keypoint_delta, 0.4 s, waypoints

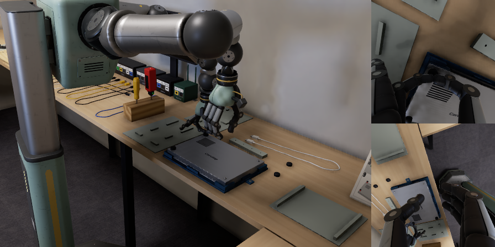R 125 500 1038, 0 100 0, -87 0 -50, 36, tips 0 -28 145, 23 26 146, 0 26 147, -23 26 147. L 101 708 1427, 1 100 0, 89 -1 -46, 0, tips 0 9 128, 23 -99 132, 0 -6 130, -23 -103 129. Base. Camera 1532, 1 42 91, 100 -2 0

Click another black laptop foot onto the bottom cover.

R501500501496501496504501501t500500500i500500500m500500500r500500500 L499518501498499500498499500t500501500i500498498m500502500r500504504 B500500500
